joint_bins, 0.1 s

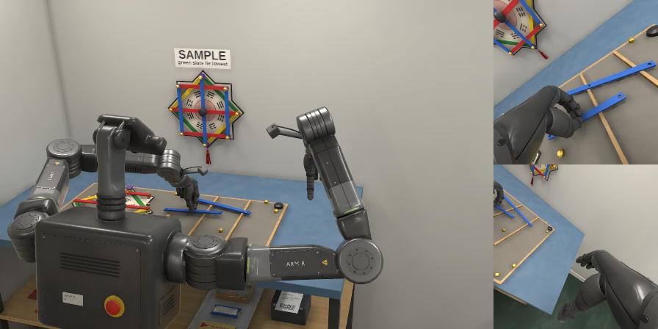R joints 103 80 -28 112 -86 115 -150, 365 -413 277, 0 0 -100, 100 0 0, 96, tips 15 -12 123, 21 106 124, 4 106 125, -13 107 122, -28 104 102. L joints 118 22 -103 94 67 -70 82, 607 32 36, -2 -6 -100, -100 -5 2, 0, tips 16 -40 123, 23 -54 124, 6 -56 125, -10 -41 60, -22 -40 54. Torso joints 139. Base. Camera -836 -599 853, 88 27 -39, 28 -96 -3

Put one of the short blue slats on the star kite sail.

128 128 128 128 128 128 128 255 128 128 128 128 128 128 128 128 128 128 128 128 128 128 128 129 128 129 127 130 127 127 0 128 128 127 128 130 127 128 128 128 128 128 128 128 127 127 128 128 128 128
